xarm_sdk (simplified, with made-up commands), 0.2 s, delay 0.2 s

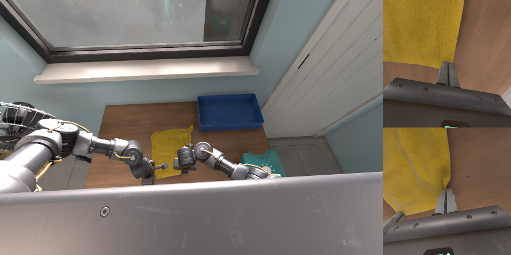R 320 23 13, 2 8 -100, -9 -99 -8, 3. L 287 187 13, 1 -2 -100, -100 0 -1, 2. Base. Camera 114 -4 855, 48 -3 -88, -6 -100 0
right.set_servo_cartesian([320.2, 23.5, 13.5, -175.5, -0.6, -5.2])
right.set_gripper_position(21)
left.set_servo_cartesian([287.4, 187.4, 13.4, -179.6, -1.2, -89.7])
left.set_gripper_position(13)
base.move(0.0, 0.0, 0.0)

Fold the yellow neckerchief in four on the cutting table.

right.set_servo_cartesian([319.2, 21.8, 15.4, -175.7, -0.7, -5.2])
right.set_gripper_position(42)
left.set_servo_cartesian([288.3, 188.5, 14.2, -179.2, -1.7, -89.8])
left.set_gripper_position(43)
